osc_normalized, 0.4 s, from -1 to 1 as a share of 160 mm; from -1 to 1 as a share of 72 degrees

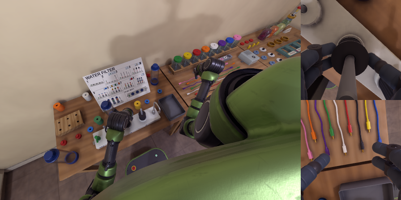R 401 -582 194, -5 -24 -97, -100 9 3, 61, tips 0 -39 145, 12 38 146, -12 38 146. L 390 -4 118, 16 15 -97, 58 -81 -3, 41, tips 0 29 145, 12 -29 146, -12 -29 146. Base. Camera 92 -32 830, 45 -23 -87, -45 -89 0

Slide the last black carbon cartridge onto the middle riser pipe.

[0.000, 0.000, 0.000, 0.000, 0.000, 0.000, 0.03, 0.000, 0.000, 0.000, 0.000, 0.000, 0.000, 0.000, 0.000, 0.000, 0.003, 0.004, -0.018, 0.000, 0.000, 0.000, 0.58, 0.000, 0.026, 0.013, 0.000, -0.026, 0.009, 0.000, -0.022, 0.006, 0.000, 0.000, 0.000]
